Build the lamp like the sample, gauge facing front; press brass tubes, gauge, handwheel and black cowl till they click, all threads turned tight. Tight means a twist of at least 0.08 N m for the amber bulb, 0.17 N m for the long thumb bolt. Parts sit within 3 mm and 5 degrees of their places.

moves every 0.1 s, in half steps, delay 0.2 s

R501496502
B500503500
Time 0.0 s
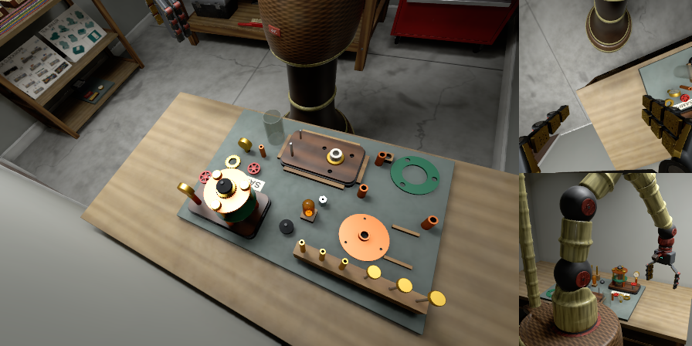C559 R417595430500600500568500427132e477451474

B501512500
B503524500
B505536500
R509498492 B506546500
B507554500
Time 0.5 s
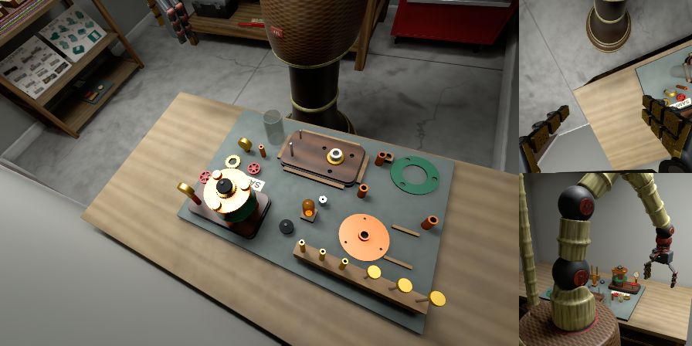C559 R421594425500600499568499427132e480451470

B507559500
B508563501
B508564501
B508563500
B507559500
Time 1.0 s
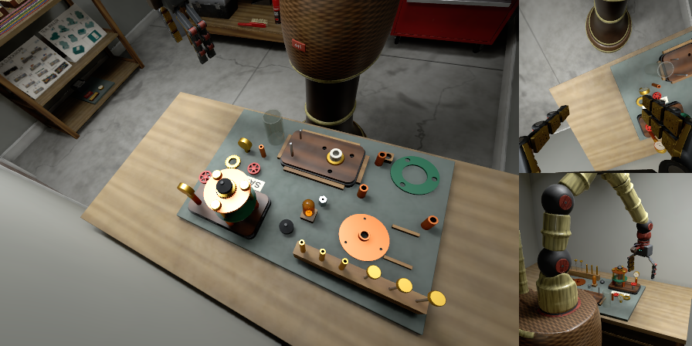C559 R440594399500600500568500427132e497451447

B506553500
B505544500
B504534500
B503523500
B501511500
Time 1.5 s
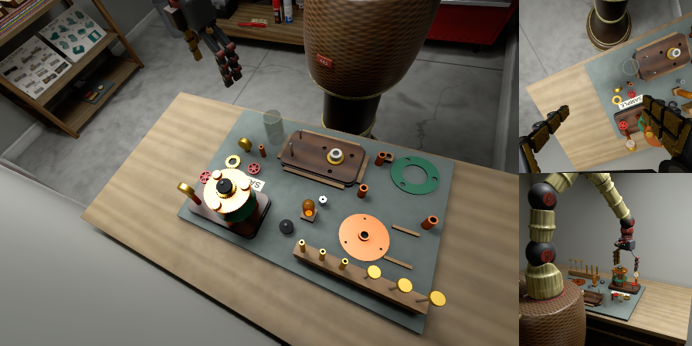C559 R457594376500600500568500427132e515451423

hold
hold
hold
hold
hold
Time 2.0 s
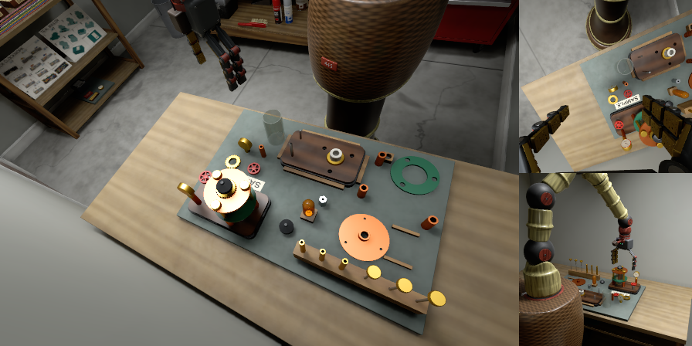C559 R458594374500600500568500427132e518451418

hold
hold
hold
R516502482500490500460
R533510455500480500460
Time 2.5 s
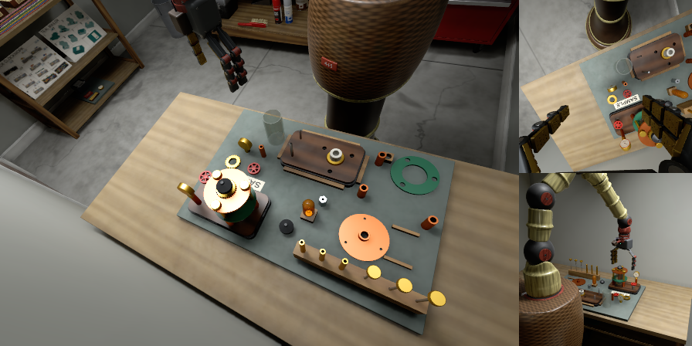C559 R459595373500600500568500427132e519451417

R547518435500472500460
R552524425500466500500
R555530423499462498460
R554530424497462500460
R554530427497462500460
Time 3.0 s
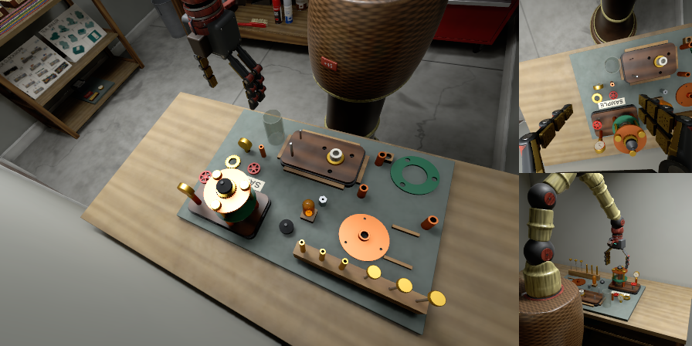C559 R469599358500600501583501445118e520453410

R554530427497462500460
R552530425497464500460
R552530425499464498460
R552530425499462498500
R552530425497462500500
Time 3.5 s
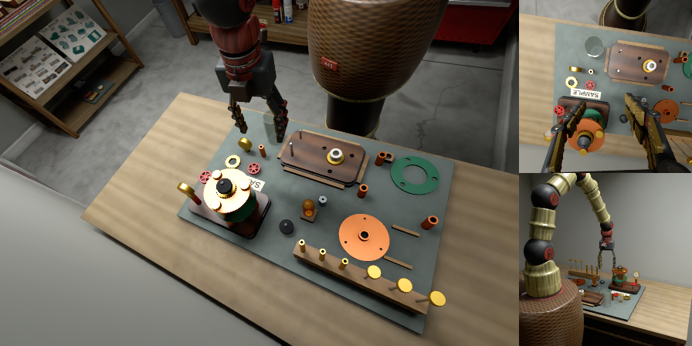C559 R483609337499600501597501476073e523460396

R552532425497462500500
R552534428499462498500
R548536432499464498500
R543538439497468500500
R534540453497474500500
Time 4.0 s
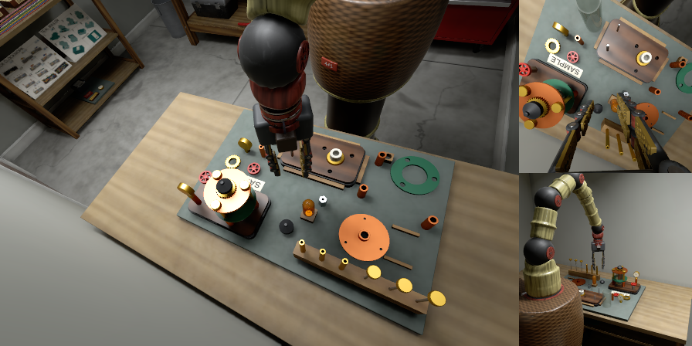C559 R497618316500600501599500511047e527470381

R524540467497482500500
R511532485
R504522499
R500510503
hold
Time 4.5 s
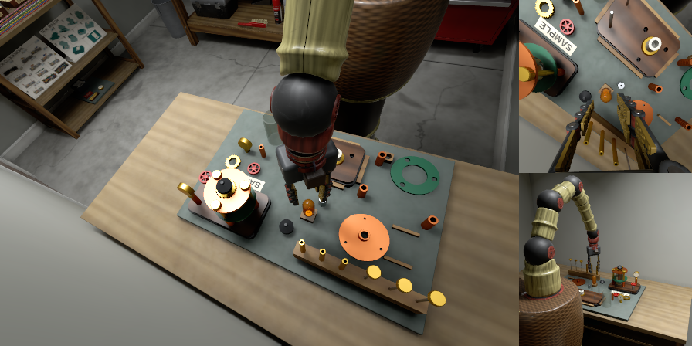C559 R504629306500600501596500528047e530479371

hold
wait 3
R499494506
R501492507
hold
hold
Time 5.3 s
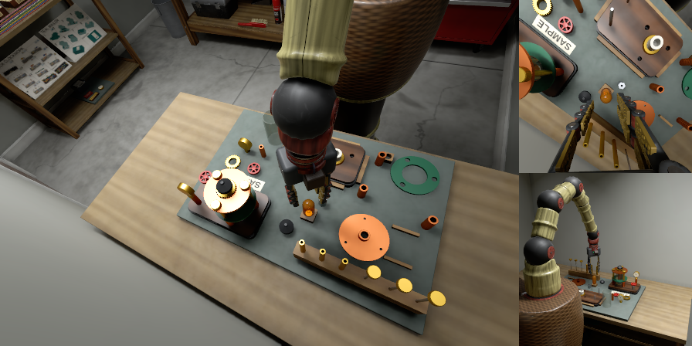C559 R504630306500600500596500527047e529480370

hold
R501514502
R501530502
R501540504
R500542503
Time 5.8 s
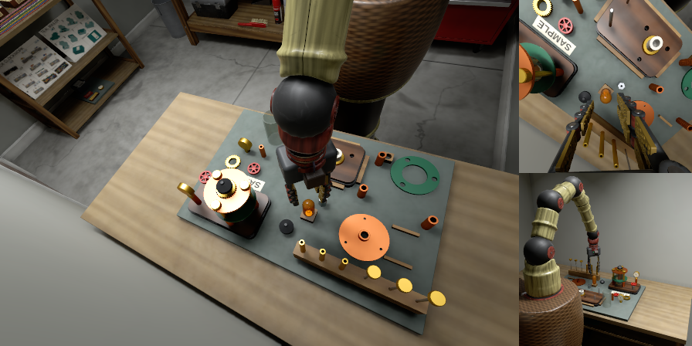C559 R504631306500600500596500527047e529481370

R501542504
R501538504
R501528502
R501520504
R501508504
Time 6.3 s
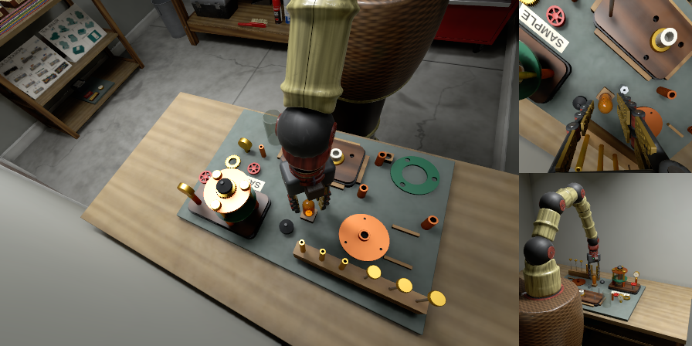C559 R504643306500600500596500527047e528489365

R500500503
hold
hold
R500496503500500500478
hold
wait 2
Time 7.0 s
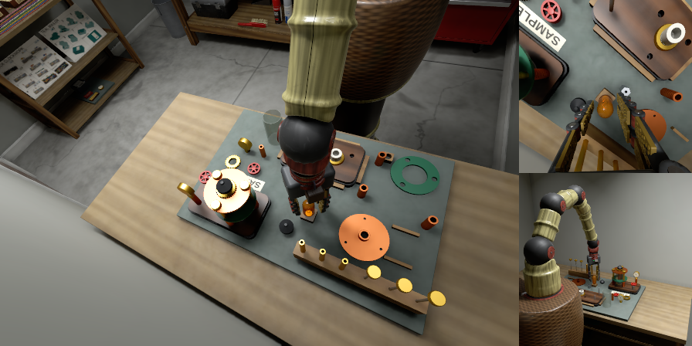C559 R504646306500600500596500527047e527491364

hold
hold
hold
hold
R501482504
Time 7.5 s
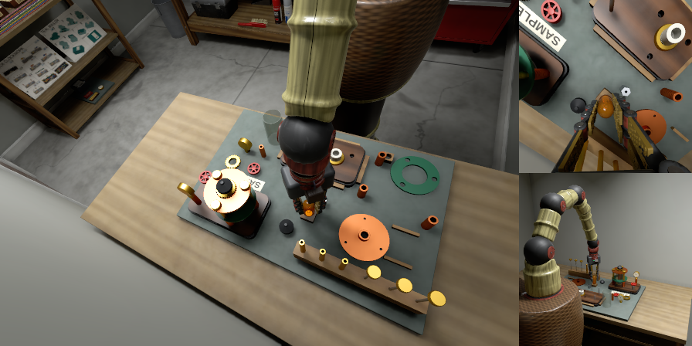C559 R504646306500600500596500527029e527491364

R501454504499500498496
R506438511499492498500
R513444525500482500500
R519460539501472502500
R520470540500466500500
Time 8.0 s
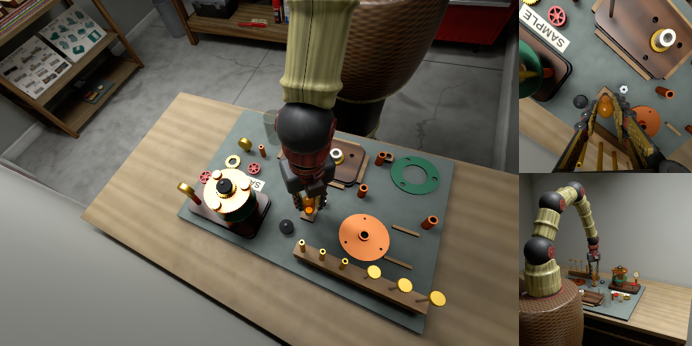C559 R505638307500600499596500530028e528485368

R522478539502464499500
R522482539502464499500
R522484542502464499500
R523486543500464500500
R523486543500464500500
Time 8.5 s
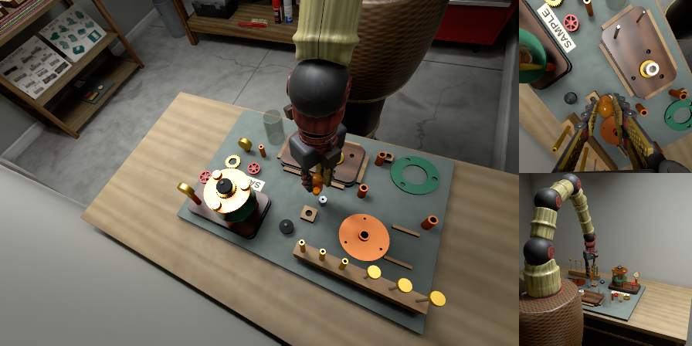C559 R510631317500600500582500557028e532476374

R523486543500464500500
R523488543502464499500
R523490543502464499500
R523490543500464500500
R523488543500464500500
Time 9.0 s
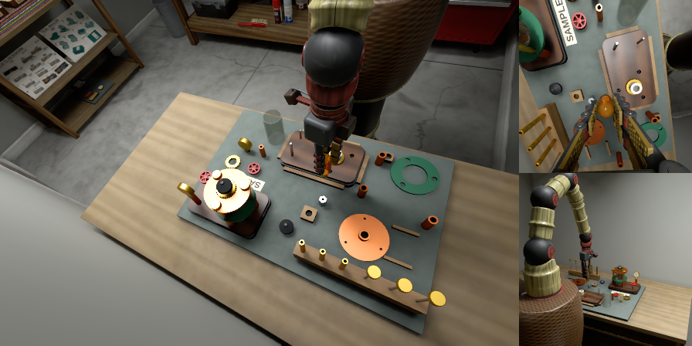C559 R516629328500600500559500581028e536470380

R523490543500464500500
R523490543502464499500
R523492543502464499500
R523492543500464500500
R519500536500472500500
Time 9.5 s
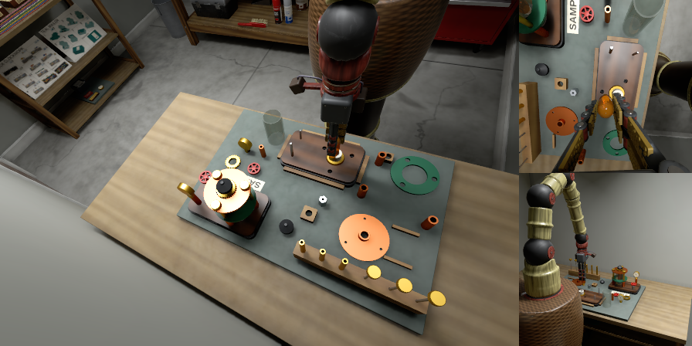C559 R523627339500600500528500596028e539465386

R511510522
R502512509
hold
hold
R501496504
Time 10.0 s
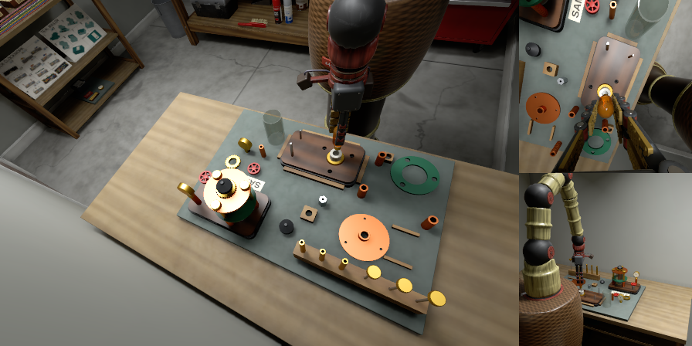C559 R527628346500600500509500600028e540465388

hold
hold
R500506503498498501500
R498514504
R498516504
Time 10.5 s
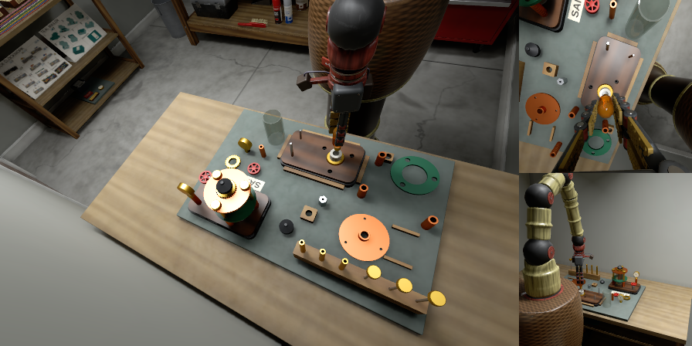C559 R527629346500600500510500600028e540465388

R500512503
R501508504
R501502504
R500500503
R500502503
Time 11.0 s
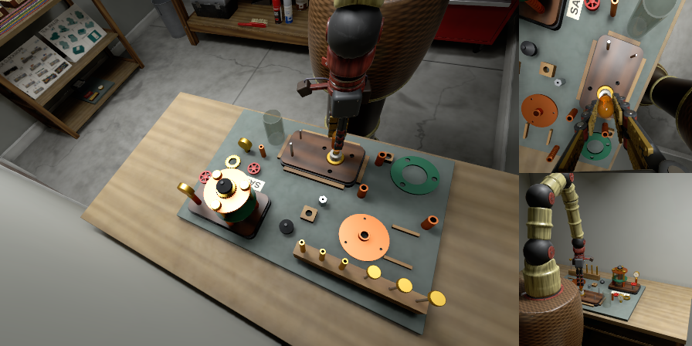C559 R526633346500600500509500600028e540467385

R500504503
hold
R500500503
hold
hold
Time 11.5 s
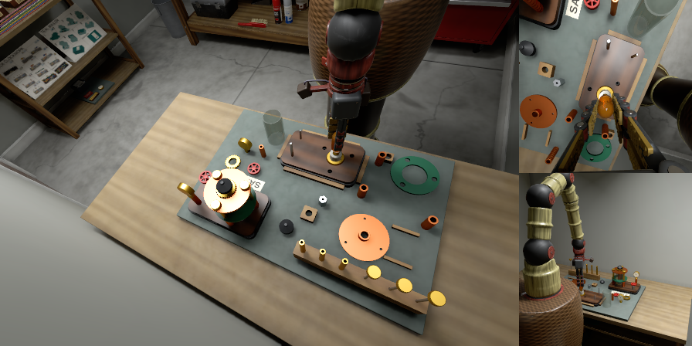C559 R526634346499600500509500600028e539468384

hold
R501500502
R501504502499500498500
R500504503
hold
hold
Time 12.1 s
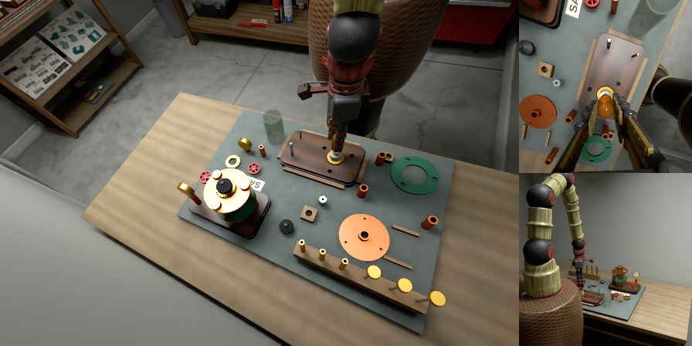C559 R526635345500600500509500600029e539469384

R501500504500544500500
R501500504499586498500
R501500504499604498500
R501500504500604500500
R501500504502604499500
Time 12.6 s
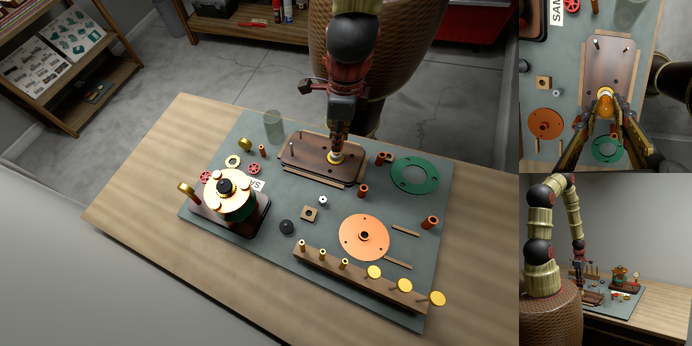C559 R526635346500600499538501592028e539469384

R501500504502606499500
R501500504500606500500
R501498504499606498500
R501498504499606498500
R501498504502604499500
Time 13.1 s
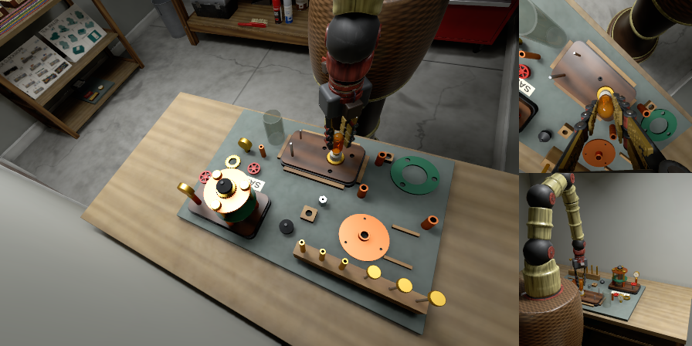C559 R526635346500600500598500522028e539469383

R501498504500604497500
R501498504499604498500
R501498504500604500500
R500498503500604500500
R500498503500604500500
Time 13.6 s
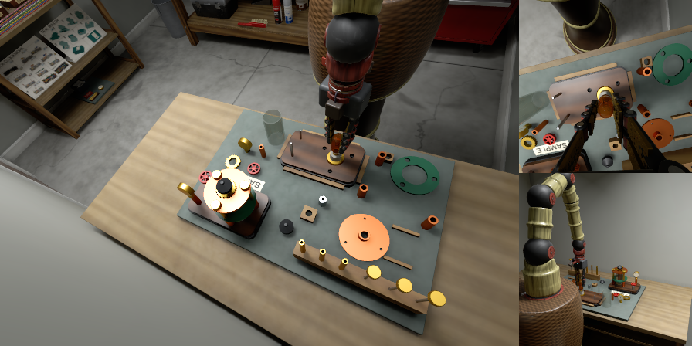C559 R526635346500600499573499432028e539469383

R500498503500604500500
R500500503500604500500
R500500503499604498500
R500498503499604498500
R500498503502604499500
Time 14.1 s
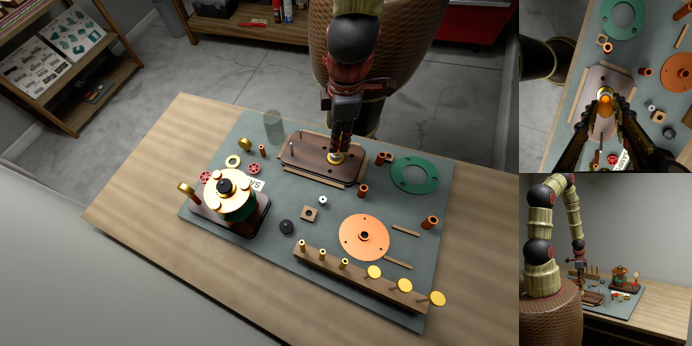C559 R527636346500600499486500401028e539469383

R500498503502604499500
R501498504500604500500
R501498504500604500500
R501498504502598499500
R501498504502562499500
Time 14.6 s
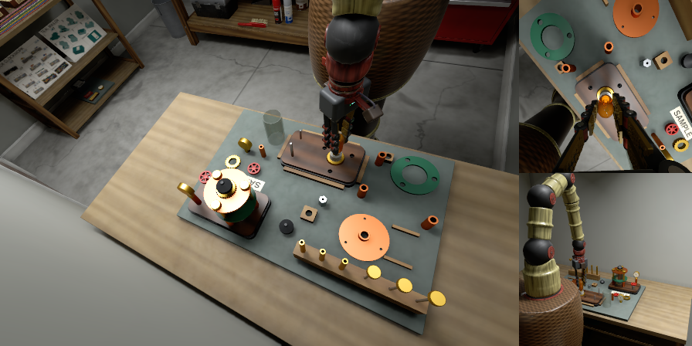C559 R527636345500600499410500455028e539469383

hold
hold
hold
R501498504500500500510
R501498504500500500509
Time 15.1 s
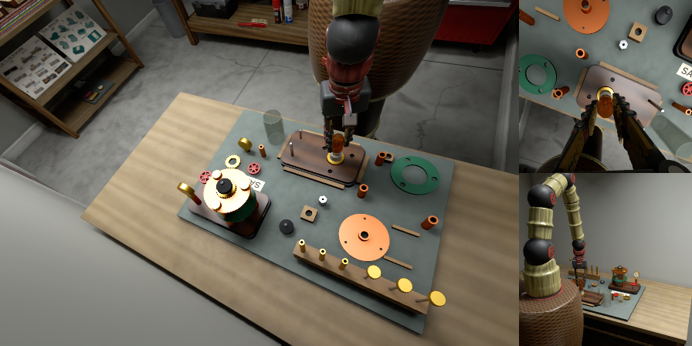C559 R526636345500600499400500501028e539469383

hold
R501498504502494499500
R498496501500456500500
R498496501500414500500
R500496503500394500500
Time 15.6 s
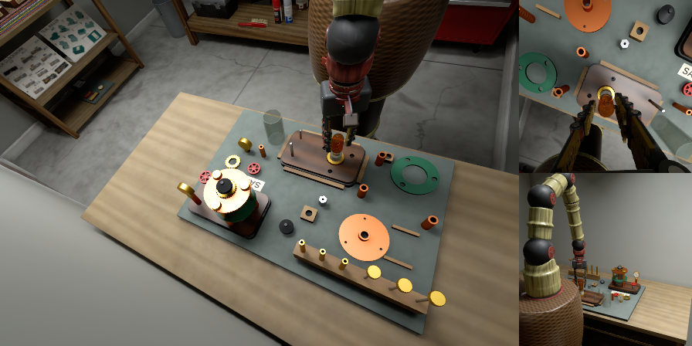C559 R527636346500600500400500496038e538469382

R500498503499392498500
R500496503497392500500
R500496503498392501500
R501496504500392500500
R501498504500392500500
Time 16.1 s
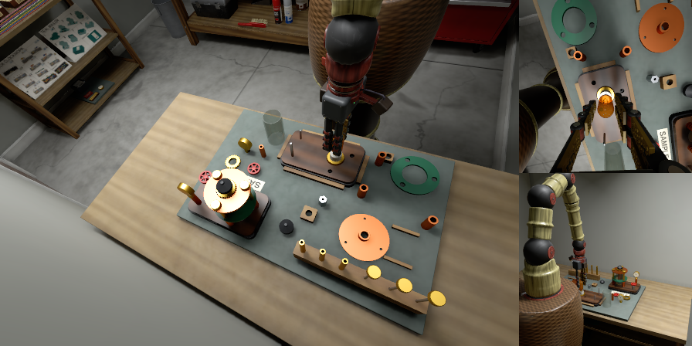C559 R526636346500600499447499415037e538469383

R500498503500392500500
R500496503498392501500
R500496503498392501500
R500496503500392500500
R500496503500392500500
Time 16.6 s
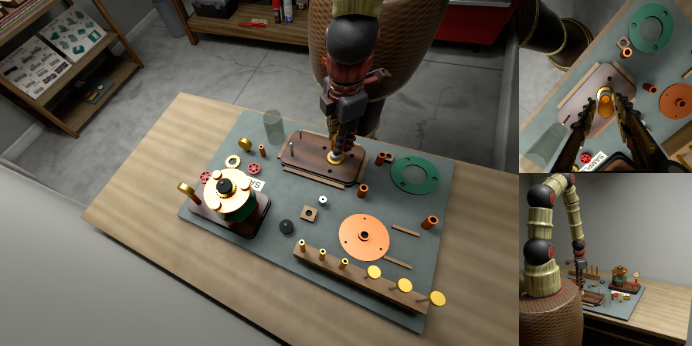C559 R527636346500600499543499410037e539469383

R498496501500392500500
R500496503500392500500
R500496503498392501500
R500496503497394500500
R500496503500394500500
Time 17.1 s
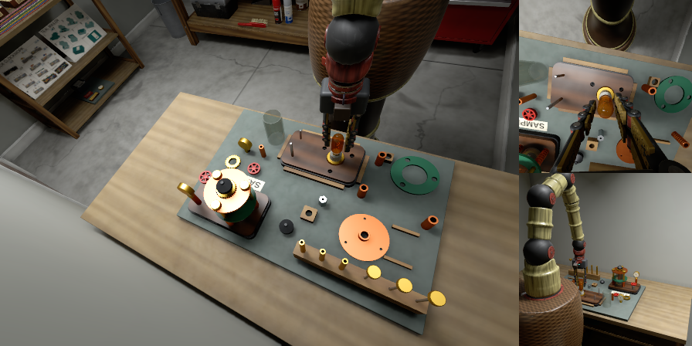C559 R526636346500600500597500477037e539469383

R498496501500392500500
R500498503498392501500
R500498503498392501500
R500496503500392500500
R500496503500392500500
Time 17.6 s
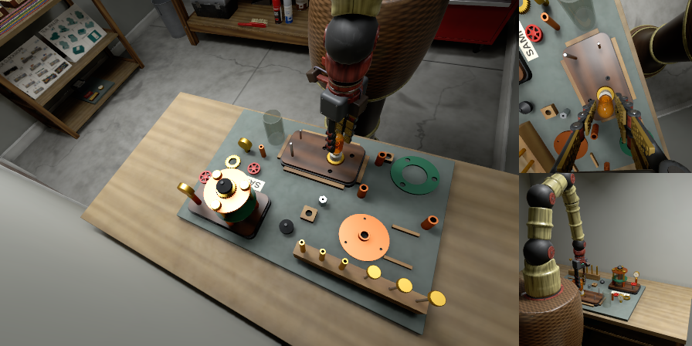C559 R526636346500600499565500576037e539469384

R500498503498392501500
R503498503498392501500
R503496503500392500500
R501496504500392500500
R500496503500400500500
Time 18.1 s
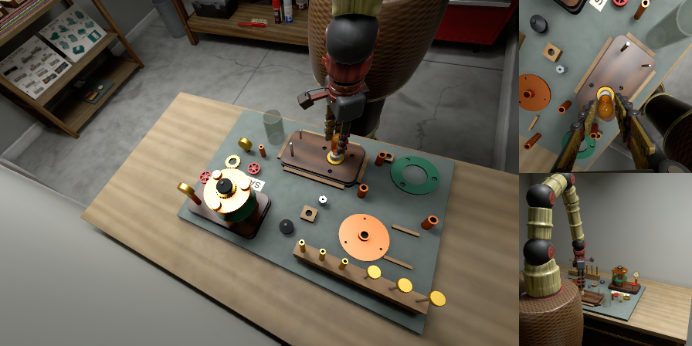C559 R526636346500600499471501596037e539470384

R500496503500436500500
hold
hold
hold
R500498503500500500488
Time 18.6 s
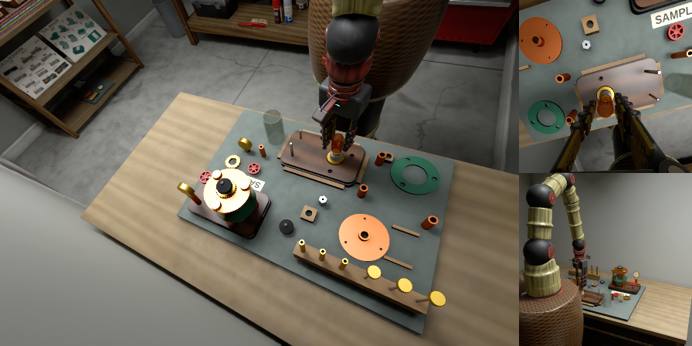C559 R526636346500600500423500564037e539470384

hold
R500498503500502500500
R501496504497510500500
R501496504499544498500
R500496503500582500500
R500496503500604500500
R501496504500608500496
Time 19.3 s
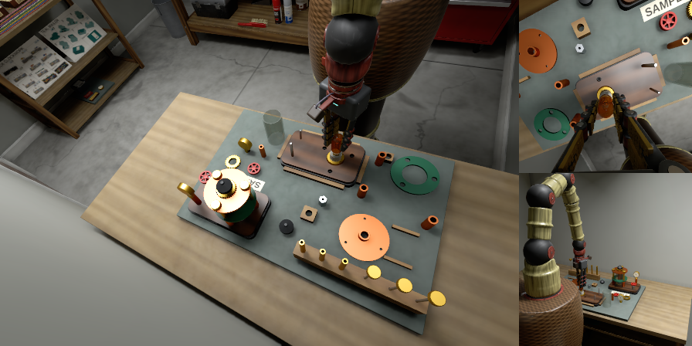C559 R526636345501600499439501579029e539470384

R500496503502608499500
R500496503502608499500
R499496506502608499500
R501496504502608499500
R501496504502608499500
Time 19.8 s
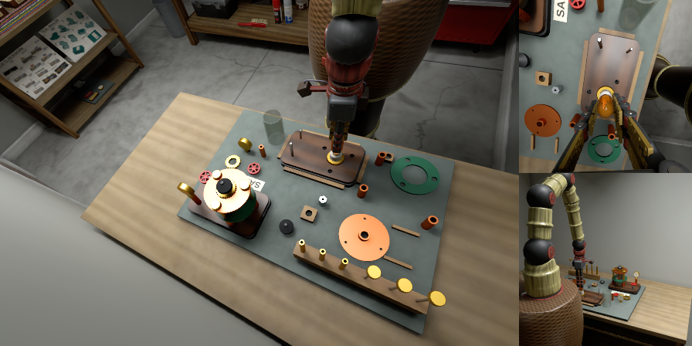C559 R526636346500600499533501594028e539470384

R501496504502608499500
R501496504502608499500
R501496504502608499500
R501496504500608497500
R501496504500608497500
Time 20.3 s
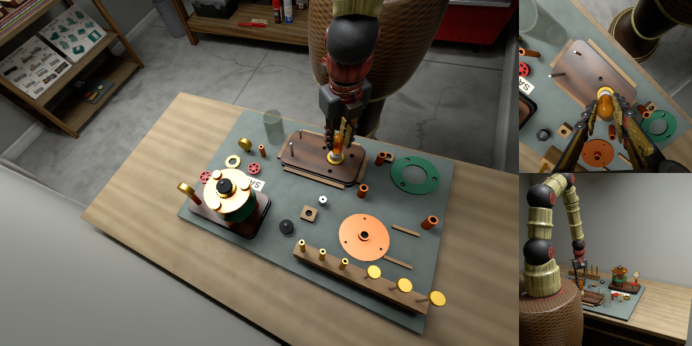C559 R526636346500600499597500523028e539469383

R501496504500608497500
R501496504502608499500
R501496504502608499500
R501496504499608498500
R501496504499608498500
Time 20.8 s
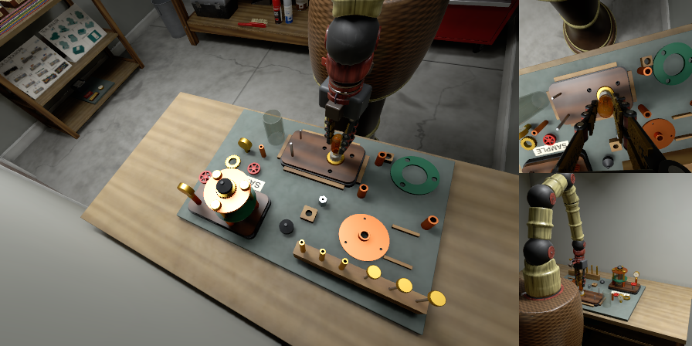C559 R526636346500600500572500431028e539469383

R501496504500608500500
R501496504500608500500
R501496504502608499500
R501496504500608497500
R501496504500608500500
